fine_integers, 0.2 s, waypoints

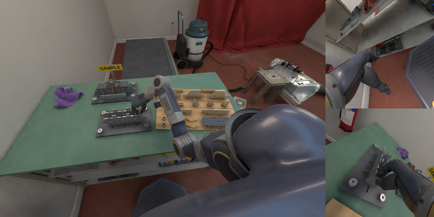R 519 -107 939, 4 8 -100, 35 93 9, 0, tips 15 41 124, 24 54 125, 6 54 125, -10 43 56, -22 42 51. L 91 271 522, 0 0 -100, -100 0 0, 96, tips 15 12 123, 21 -106 124, 4 -106 125, -13 -107 122, -28 -104 102. Base. Head -28 52. Camera 97 -35 1505, 54 -29 -79, -47 -88 0
51892,-10679,93917,5536,30612,1391,0,1494,4074,12440,2359,5406,12527,646,5433,12502,-1038,4317,5570,-2185,4191,5051,9146,27129,52250,22209,-22199,16,9600,1502,1202,12307,2110,-10568,12423,399,-10622,12529,-1255,-10689,12155,-2815,-10438,10222,0,0,0,-4887,9139

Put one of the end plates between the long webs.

51849,-10679,93775,5698,30687,1288,717,1480,3584,12400,2385,6018,12516,636,5924,12449,-1015,4263,5594,-2143,4188,5046,9159,27177,52223,22213,-22199,23,9600,1502,1201,12308,2110,-10567,12423,399,-10621,12530,-1255,-10690,12154,-2815,-10437,10222,-12,-14,0,-4867,9139
